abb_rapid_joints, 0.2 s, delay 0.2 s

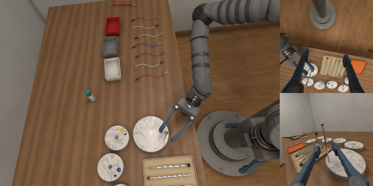R joints 28 57 -72 116 104 50 101, 559 -190 94, 94 34 -3, 34 -94 1, 44. L joints 92 15 -85 108 -125 116 -150, 415 -27 211, 0 0 -100, 41 91 0, 124. Camera 690 -87 814, -16 -40 -90, -87 50 -7
T_ROB_R: MoveAbsJ [27.8,57.3,-72.2,115.6,104.2,49.8,101.0], vmax, fine, tool0;
T_ROB_R: g_MoveTo 44.0;
T_ROB_L: MoveAbsJ [92.2,15.0,-85.2,107.8,-124.9,115.9,-149.5], vmax, fine, tool0;
T_ROB_L: g_MoveTo 124.0;

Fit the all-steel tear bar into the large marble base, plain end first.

T_ROB_R: MoveAbsJ [21.5,68.6,-71.6,129.4,99.9,56.0,99.8], vmax, fine, tool0;
